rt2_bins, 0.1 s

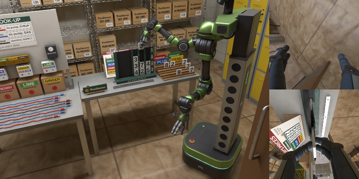R 782 50 1089, 21 37 -91, -85 53 2, 2, tips 0 -10 145, 12 9 147, -12 8 146. L 86 562 693, 1 59 -81, -2 -81 -59, 126, tips 0 75 145, 12 -74 147, -12 -74 147. Base. Camera -478 1674 1760, 56 -66 -49, -78 -62 -6

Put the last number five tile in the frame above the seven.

0 128 128 123 128 128 128 255 128 128 128 128 128 128 128 128 128 128 128 128 128 128 128 0 128 128 128 128 128 128 128 128 128 128 128 128
